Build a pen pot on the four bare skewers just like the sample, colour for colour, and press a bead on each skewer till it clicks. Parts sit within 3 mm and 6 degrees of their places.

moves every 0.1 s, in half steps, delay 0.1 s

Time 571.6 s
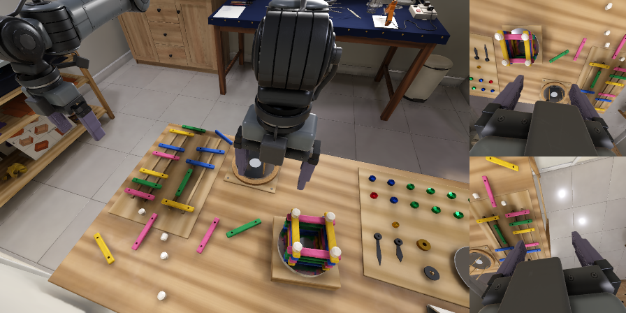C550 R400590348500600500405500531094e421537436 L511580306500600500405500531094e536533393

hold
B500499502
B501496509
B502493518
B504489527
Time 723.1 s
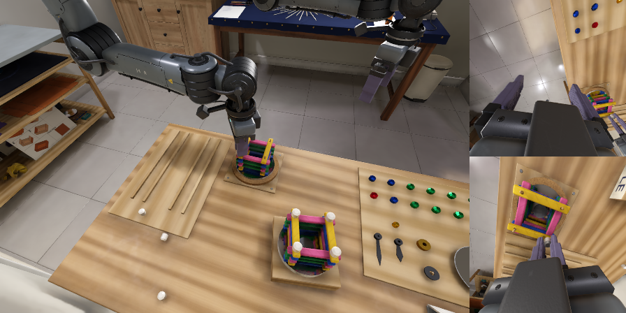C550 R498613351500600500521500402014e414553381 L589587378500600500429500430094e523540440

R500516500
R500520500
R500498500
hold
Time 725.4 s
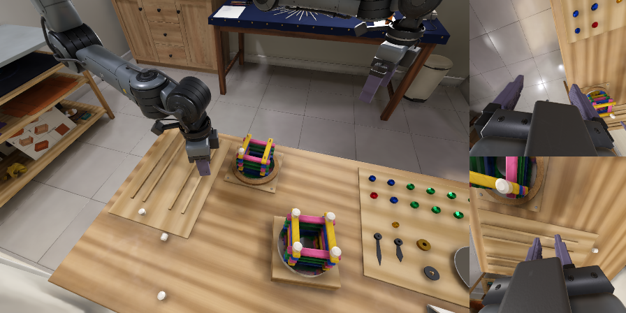C550 R471617337500600500508500400028e397555389 L589587378500600500429500430094e523540440

R388534445499516502500
R388532445501516502500
R391528446500514500500
R408522456498512501500
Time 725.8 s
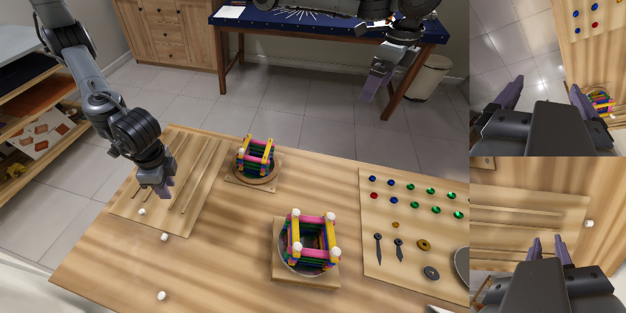C550 R445624325500600500496500400028e391554394 L589587378500600500429500430094e523540440

R434514468498510501500
R464506481500506500500
R486502493
R498500499
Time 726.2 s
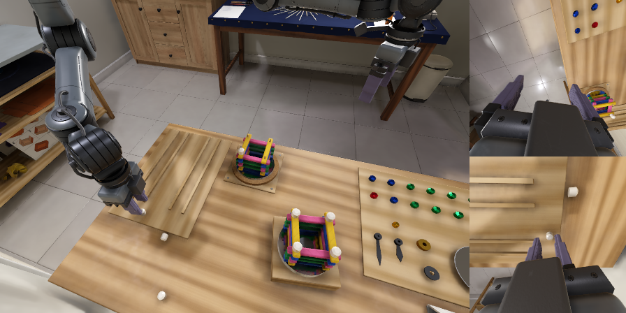C550 R430628317501600500488500401028e391554395 L588587378500600500429500430094e523540440

hold
hold
R502514499
R502532499
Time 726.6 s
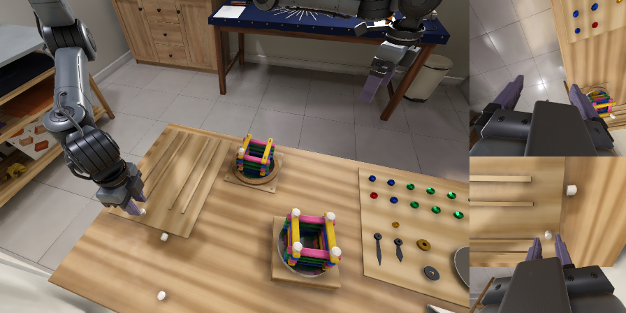C550 R429628317500600500488500401028e391554395 L589587378500600500429500430094e523540440

R499538498
R499532498
R500518500
R500506500
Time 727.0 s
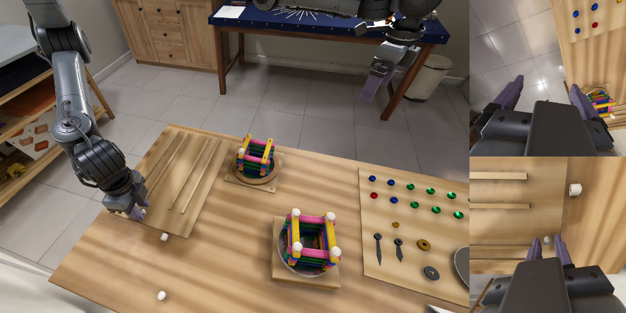C550 R429635317500600500488500401028e389554392 L589587378500600500429500430094e523540440

hold
R500500500500500500472
hold
hold
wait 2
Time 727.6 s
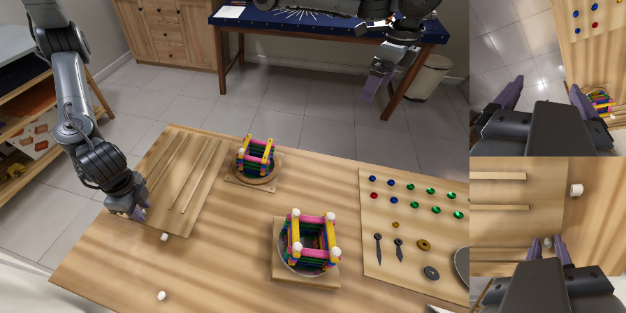C550 R430636317500600500488500401028e389554392 L589587378500600500429500430094e523540440

hold
hold
hold
R510484508
R523464517
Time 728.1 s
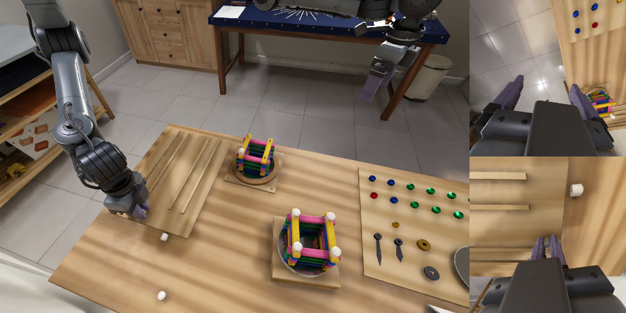C550 R430636317500600500488500401015e389554392 L589587378500600500429500430094e523540440

R553450536
R580444551
R593444562
R596450566
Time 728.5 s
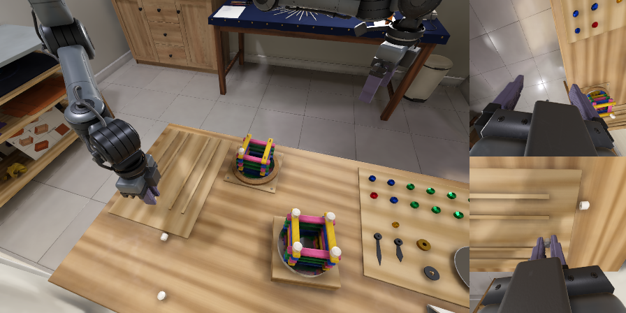C550 R441626324500600500488500401015e390554396 L589587378500600500429500430094e523540440

R600454567500500500500
R602458566
R605464568
R605468570
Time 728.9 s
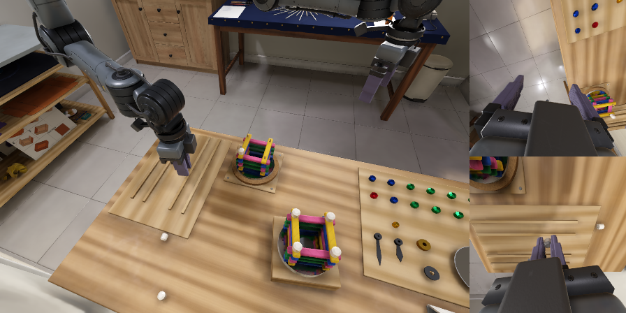C550 R463615339500600499488499401015e391554393 L589587378500600500429500430094e523540440

R606474571
R606480571
R606488571
R600496567
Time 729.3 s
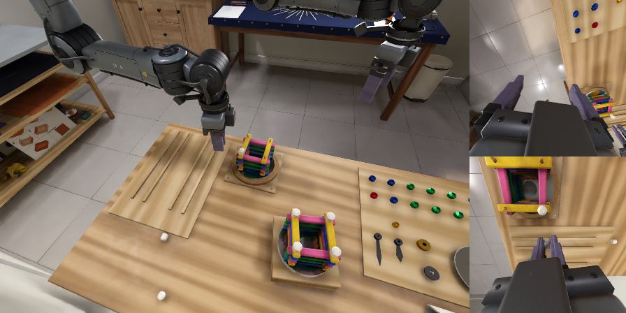C550 R486609355500600499488499401015e402555387 L589587378500600500429500430094e523540440

R575502550
R547506531
R521506515
hold
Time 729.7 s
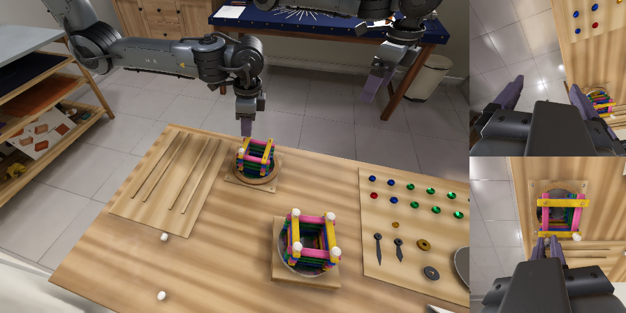C550 R503609366500600500488499401015e415553384 L589586378500600500429500430094e523540440

R500500500
hold
hold
R500504500
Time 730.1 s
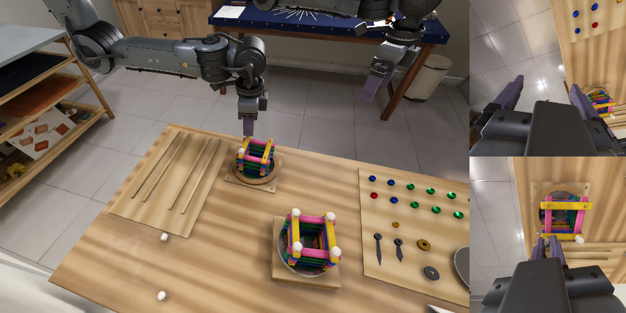C550 R504610367500600500488500401015e415553384 L589587378500600500429500430094e523540440

R500508500
R500510500
R500510500
R500508500
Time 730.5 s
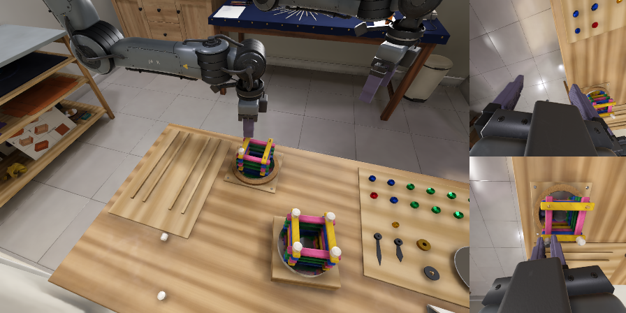C550 R504611367500600500488500401015e415553384 L589587378500600500429500430094e523540440

R500504500
hold
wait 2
R500504500
R500508500
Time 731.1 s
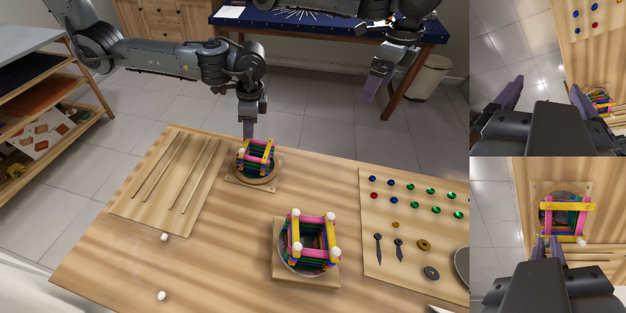C550 R504612367500600500488500401015e415553383 L589587378500600500429500430094e523540440

R500512500
R499512498
R499514498
R499520498
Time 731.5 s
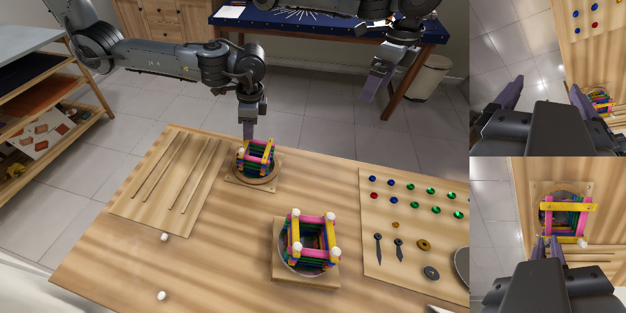C550 R504613367500600500488500401015e415553383 L589587378500600500429500430094e523540440

R500500500
R500498500
hold
hold
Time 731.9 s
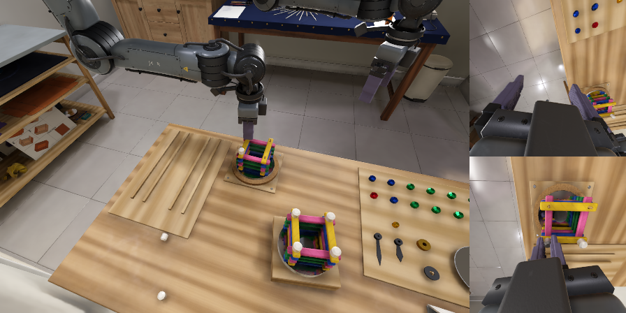C550 R504614367500600500488500401015e415553383 L589587378500600500429500430094e523540440

hold
hold
R499498498500500500513
hold
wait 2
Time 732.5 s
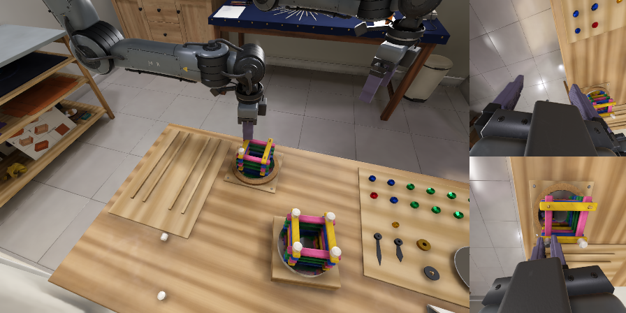C550 R504613367500600500488500401015e415553383 L589587378500600500429500430094e523540440

hold
hold
R500496500
R500482500
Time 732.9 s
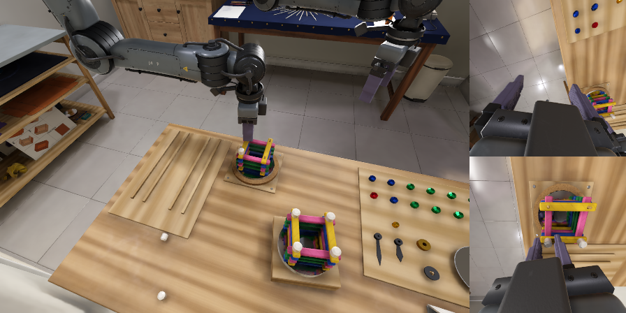C550 R504613367500600500488500401028e415553383 L589587378500600500429500430094e523540440

R496470493500504500500
R482472463499520496500
R468482434498536492500
R456492412498544492500
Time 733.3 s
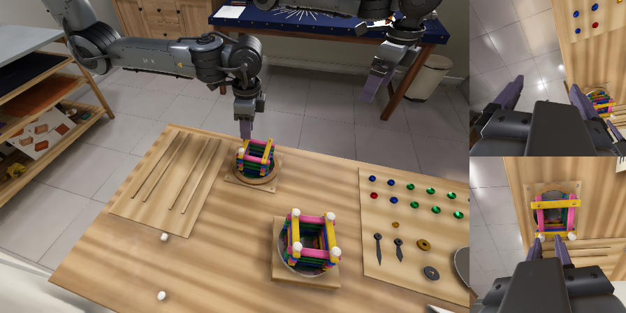C550 R501608361502600499478500403028e413554384 L589586378500600500429500430094e523540440

R454498405496550491500
R453506401494552491500
R451512399494552491500
R451520399494550491500
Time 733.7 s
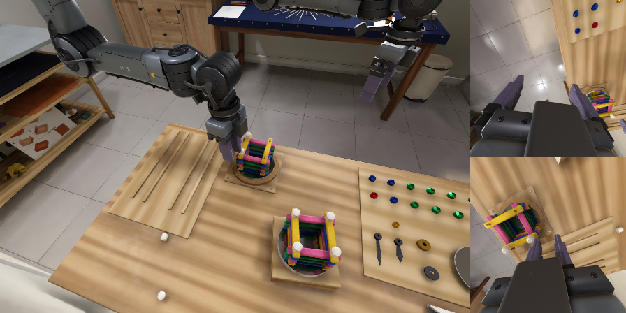C550 R491608340508600494443500418028e405555382 L589587378500600500429500430094e523540440

R453524401492550492500
R451528401490552492500
R451530401490550494500
R451532401491550496500
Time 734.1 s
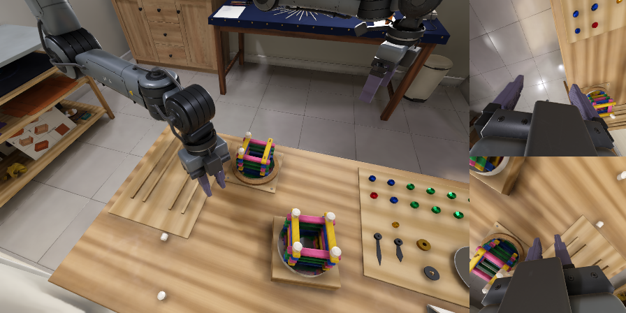C550 R480614318510598484415500447028e402555380 L589587378500600500429500430094e523540440

R451532401489550497500
R449534402487550497500
R449534402487550497500
R449530402489550499500
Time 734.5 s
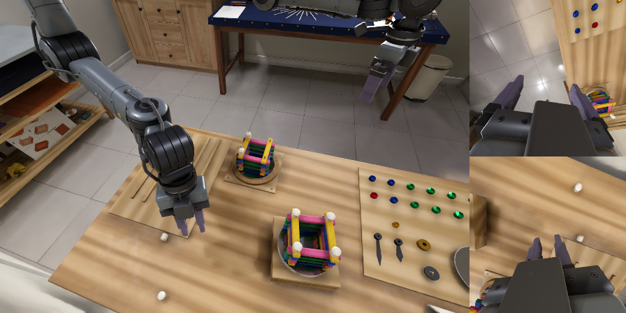C550 R469621296504596474401500483028e403554374 L589587378500600500429500430094e523540440

R450528404490550501500
R450524404488550501500
R452518411488546503500
R464510435492534502500
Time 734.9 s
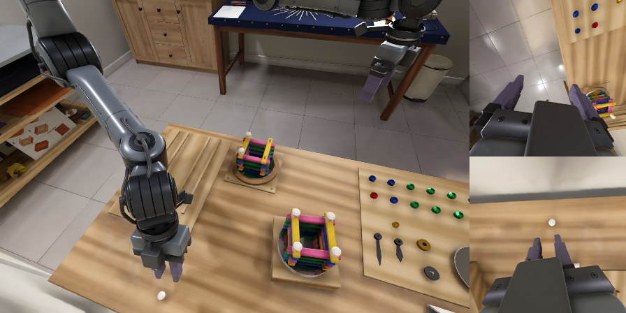C550 R457627274492594467402500522028e409551363 L589587378500600500429500430094e523540440

R479504460494520502500
R489502482496510501500
hold
hold
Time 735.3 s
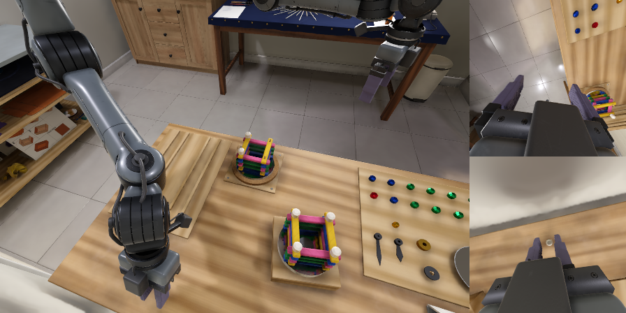C550 R453628266487593465406500535028e414548356 L589587378500600500429500430094e523540440

R502502501
R502516501
R502532499
R500538500
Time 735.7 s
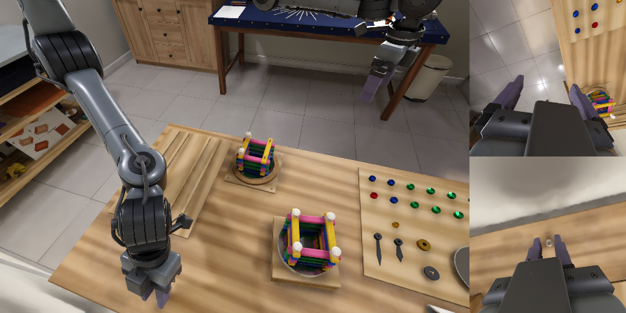C550 R453631267487593465406500535028e414548356 L589587378500600500429500430094e523540440

R501534502
R501520502
hold
hold
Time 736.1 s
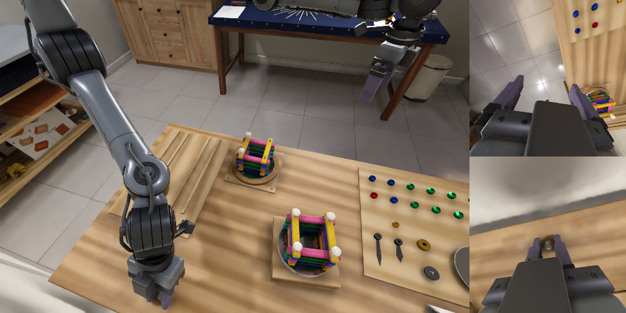C550 R453636267487593465406500535028e417546354 L589587378500600500429500430094e523540440

R500500500502500499472
hold
R500500500
hold
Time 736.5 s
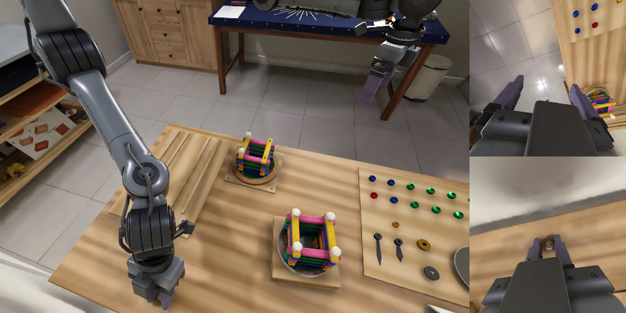C550 R453636266487593465406500535028e418546354 L589587378500600500429500430094e523540440

hold
hold
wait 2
R509490512498492501500
R524476529498482501500
